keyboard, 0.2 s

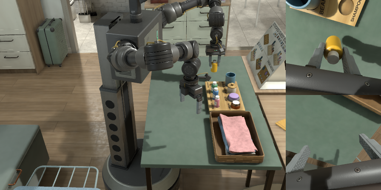R 169 888 1206, 0 100 0, 52 0 -85, 110. L 380 959 1712, 0 100 0, -100 0 5, 38. Base. Camera 1081, -3 56 83, 100 6 0

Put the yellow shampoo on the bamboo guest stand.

L> a7 s15 q6 x3
